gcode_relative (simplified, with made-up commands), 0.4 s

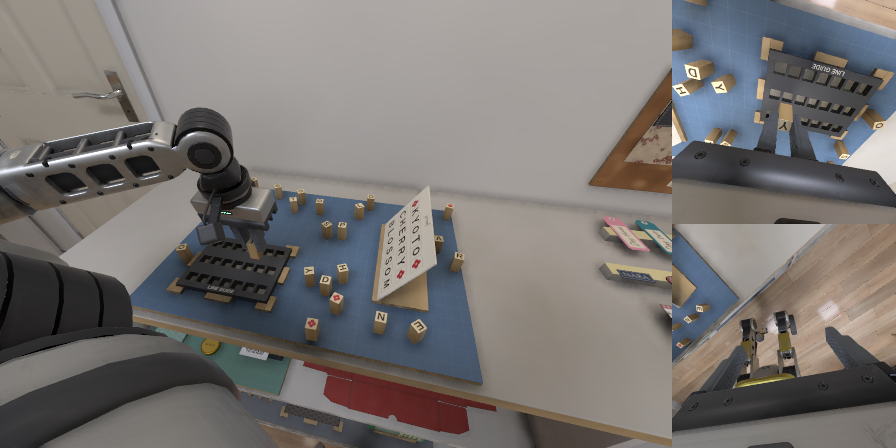R 289 -170 264, 0 0 -100, 0 -100 0, 110. L 289 376 99, 15 6 -99, -42 91 -1, 17. Base. Head 37 40. Camera 107 51 432, 61 46 -65, 60 -80 0

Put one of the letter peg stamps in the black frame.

T2 G91 G1 X-2.0 Y4.4 Z-29.4 A0.0 B0.0 C0.0 S0.0
